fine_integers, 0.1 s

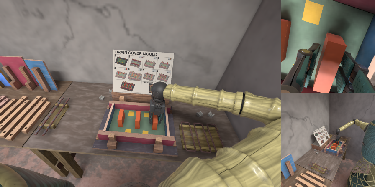R 523 -439 842, 0 0 -100, -31 -95 0, 40. Base. Camera 66 -222 1492, 72 -19 -67, -23 -97 3
52256,-43947,84205,-31014,4883,45,3998,0,0,0

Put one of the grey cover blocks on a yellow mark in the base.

52308,-43937,84480,-31013,4882,51,3995,2,0,1
